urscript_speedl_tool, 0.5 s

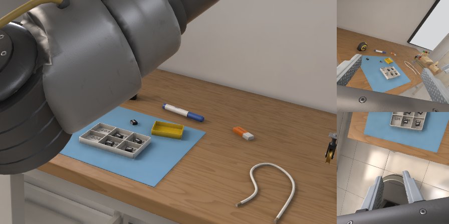R -115 263 750, -18 92 35, 98 16 8, 36. L -502 248 969, 93 7 36, 36 -31 -88, 110. Camera 536, 4 41 91, 99 -11 0

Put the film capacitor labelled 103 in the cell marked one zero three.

speedl(in_tool([0.148, 0.065, 0.184, -0.33, 0.06, 0.47]), a=5) # right
rq_move(206) # right
speedl(in_tool([0.000, 0.000, 0.000, 0.00, 0.00, 0.00]), a=5) # left
rq_move(0) # left
